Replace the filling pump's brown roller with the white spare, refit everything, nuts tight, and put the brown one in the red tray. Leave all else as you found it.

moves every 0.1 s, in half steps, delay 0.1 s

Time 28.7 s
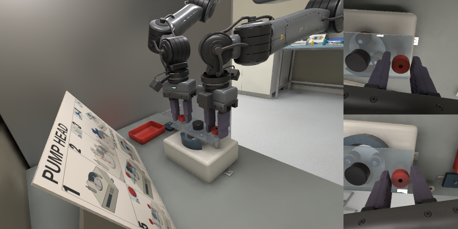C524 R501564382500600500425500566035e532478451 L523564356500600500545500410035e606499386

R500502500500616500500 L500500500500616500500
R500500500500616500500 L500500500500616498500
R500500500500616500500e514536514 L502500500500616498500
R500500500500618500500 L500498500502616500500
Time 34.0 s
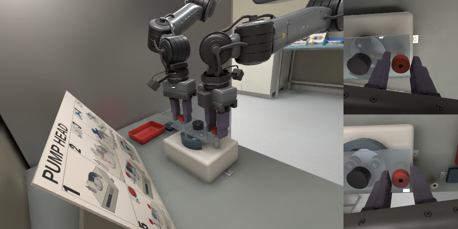C524 R501564381500600500425500566035e532478450 L523564356500600500544500410035e605497384

R500502500500616500500 L500498500502616500500
R500502500500616500500 L500500500500616498500
R500500500500616500500 L500500500500614500500
R500500500500616500500 L502500500500614500500
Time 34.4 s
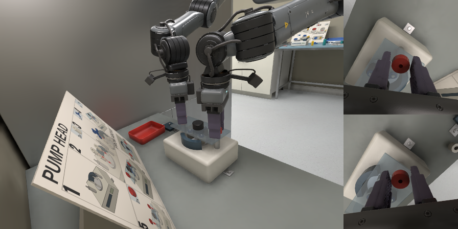C524 R501564382500600500515500599035e533484454 L523564356500600500448500415035e601489378

R502500500500616500500 L502500500500616500500
R500500500500616500500e532544513 L500498500500616500500
R500502500500616500500 L498498500500616498500
R502502500502616500500 L500500500500616498500
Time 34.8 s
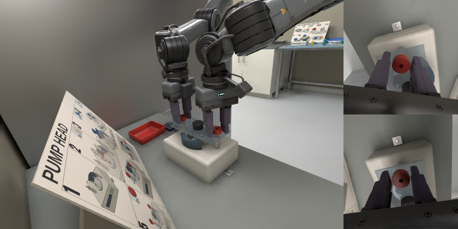C524 R501564381500600500586500551035e538493457 L523564356500600500401500486035e598482375

R500500500502616500500 L500500500500616500500
R500500500500616502500 L500500500500616500500
R500500500500616502500 L498500500500616500500
R500500500500616500500 L500500500500616500500
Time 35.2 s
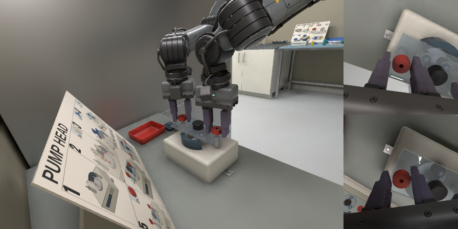C524 R501564382500600500593500464035e545499458 L523564355500600499426501568035e594476375

R500500500500614500484 L500498500500616500484
R500500500500614500500 L500500500500616500500
R500500500500608502500 L500500502500610500500
R500500500502568502500 L498500500500568500500e498496502
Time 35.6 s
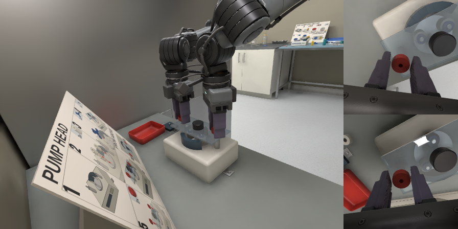C524 R501564382501600500532499405035e549501458 L523564356500600499506501600035e592473376

R500500500502514500500 L498500500500516500500
R498500502500452500500 L500500500500454500500
R498500502500406500500 L500500500502406500500
R498500502502386500500 L500500500502386500492
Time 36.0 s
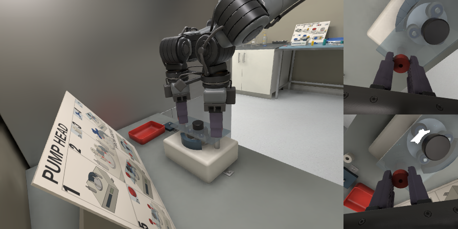C524 R501564381500600500518500402027e550501458 L523564356500600499521501598026e592473376

R498500502500382500500 L500500500500382500500
R498500502500380500500 L500500500500382500500
R498500502500380500500 L500500500500384500500
R498500500500382500500 L500500500500384500500e513522496
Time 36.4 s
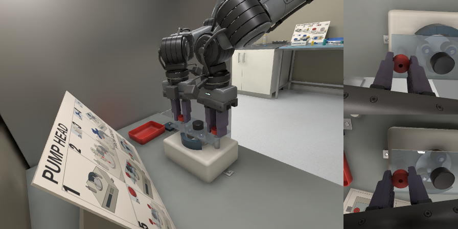C524 R501564382500600500587500450027e546500459 L523564356500600500438500578026e594475375

R498500500500382502500 L500500500500382500500
R500500500500380502500 L500500500500384500500
R500500500500380500500 L500500500500384500500
R500500500500380500500 L500500500500384502500
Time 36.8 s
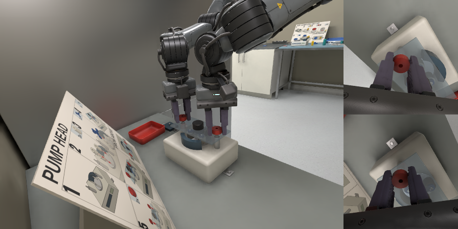C524 R501564382500600500597500525027e540495457 L523564356501600500401501512026e596479375

R500500500500382502500 L500500500500384502500
R500500500500382502500 L500500500500382500500e518538513
R500500500500382500500 L500500500500382500500
R500500500500382500500 L500500500500384502500
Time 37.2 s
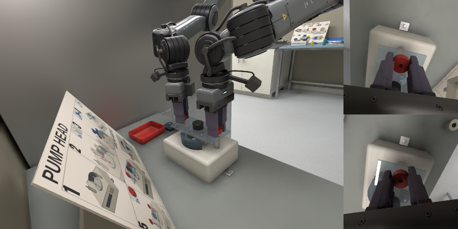C524 R501564381500600500541500591027e534486454 L523564356501600500427500431026e600486377

R500500502500384500500 L500502500500384500500
R500500502500384500500 L500502500500384500500
R500500502500382500500 L500500500500384500500
R500500502500382500500 L500500500500384500500
